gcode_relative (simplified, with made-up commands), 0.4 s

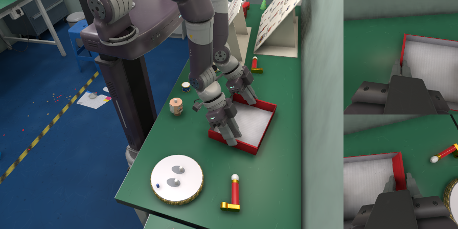R 483 -244 35, 55 -16 -82, -4 -98 17, 33. L 485 -44 33, 56 7 -83, -5 -99 -12, 8. Base. Camera 602 -740 661, -40 58 -71, 87 48 -11

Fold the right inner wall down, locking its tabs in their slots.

T1 G91 G1 X0.3 Y-0.4 Z-3.1 A0.0 B0.0 C0.0 S32.9
T2 G91 G1 X0.0 Y0.0 Z0.0 A0.0 B0.0 C0.0 S5.0
